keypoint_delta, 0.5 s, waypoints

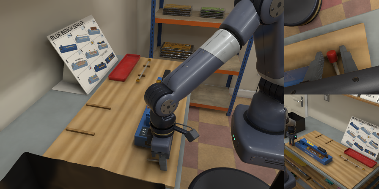R 79 522 438, 12 99 -2, -24 0 -97, 34. Base. Camera 1408, 1 54 84, 100 -2 0

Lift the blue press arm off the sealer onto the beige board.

R503396511470501528518501492 B500500500
